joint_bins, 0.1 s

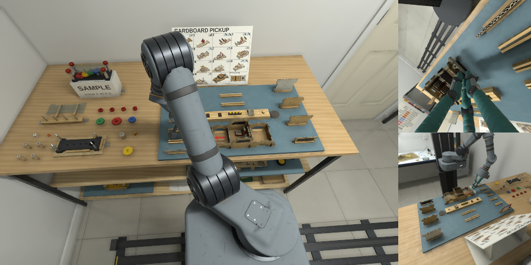R joints -51 26 38 120 -54 50 47, 451 112 75, 0 -49 -87, 0 87 -49, 9. Torso joints 774. Base. Camera 10 165 775, 54 -3 -84, -6 -100 0

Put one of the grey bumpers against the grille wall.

128 128 128 129 128 127 129 16 128 128 128 128
